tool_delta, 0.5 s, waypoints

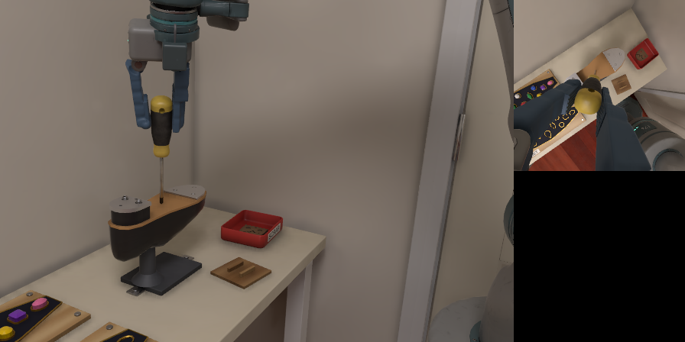R -122 146 740, -7 95 29, 98 1 20, 31. Camera 438, 1 28 96, 100 -4 0

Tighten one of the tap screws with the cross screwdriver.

R506497482501494490469
